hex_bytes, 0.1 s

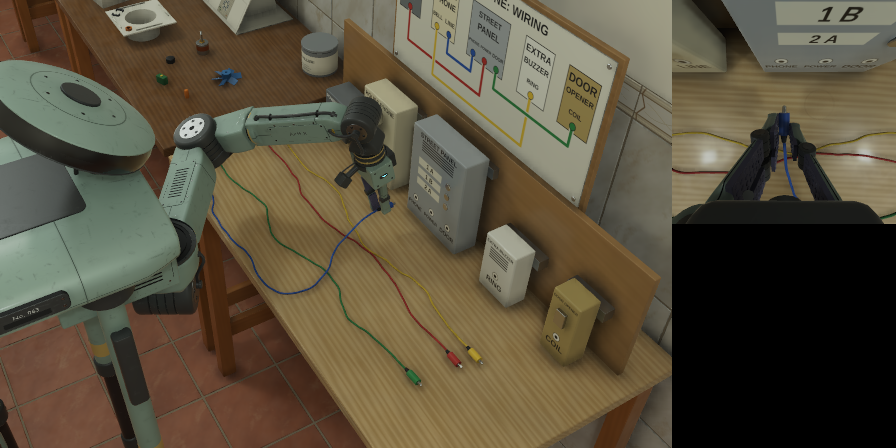R 108 1157 1312, 21 97 11, 50 -1 -87, 13. Base. Camera 1236, 0 68 73, 100 -1 0

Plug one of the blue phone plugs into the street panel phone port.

8777F184C7FD7F27F7FFC800800800
